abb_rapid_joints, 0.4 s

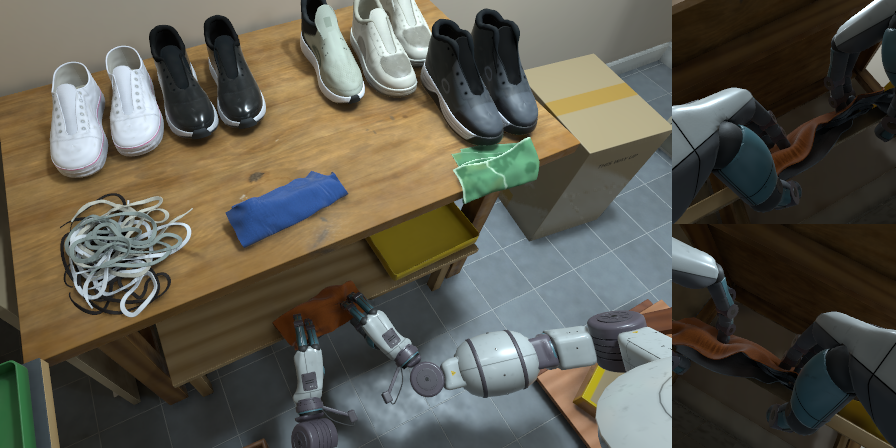R joints 76 28 -83 99 -68 -62 107, 750 83 358, 82 21 -53, 52 13 84, 44, tips 22 25 154, 30 89 155, 5 89 155. L joints 32 13 -1 99 -25 18 38, 751 215 351, 86 -22 -45, -44 11 -89, 54, tips 22 -24 153, 29 -89 155, 6 -108 154. Torso joints 90. Base. Camera 342 345 1495, 50 -25 -83, -43 -90 1
T_ROB_R: MoveAbsJ [76.3,27.6,-83.1,98.6,-68.1,-62.2,107.1], vmax, fine, tool0;
T_ROB_R: g_MoveTo 43.9;
T_ROB_R: Set_thumb [21.7,24.9,153.6];
T_ROB_R: Set_index [29.7,89.3,155.1];
T_ROB_R: Set_middle [5.4,89.0,154.9];
T_ROB_L: MoveAbsJ [32.3,12.6,-1.3,99.5,-24.8,18.4,37.5], vmax, fine, tool0;
T_ROB_L: g_MoveTo 53.6;
T_ROB_L: Set_thumb [21.7,-24.4,153.2];
T_ROB_L: Set_index [29.5,-88.6,154.9];
T_ROB_L: Set_middle [5.9,-108.1,154.2];
Set_torso [89.6];
Set_base [0.0,0.0,0.0];

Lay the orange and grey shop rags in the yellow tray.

T_ROB_R: MoveAbsJ [76.5,27.7,-82.7,99.2,-66.8,-61.8,105.9], vmax, fine, tool0;
T_ROB_R: g_MoveTo 26.4;
T_ROB_R: Set_thumb [21.8,33.0,152.6];
T_ROB_R: Set_index [29.8,78.1,154.4];
T_ROB_R: Set_middle [5.3,79.2,154.2];
T_ROB_L: MoveAbsJ [32.4,13.9,-2.2,100.9,-24.9,15.6,38.4], vmax, fine, tool0;
T_ROB_L: g_MoveTo 44.8;
T_ROB_L: Set_thumb [21.2,-28.8,153.2];
T_ROB_L: Set_index [29.5,-78.6,154.1];
T_ROB_L: Set_middle [5.8,-108.2,154.0];
Set_base [0.1,0.0,0.0];
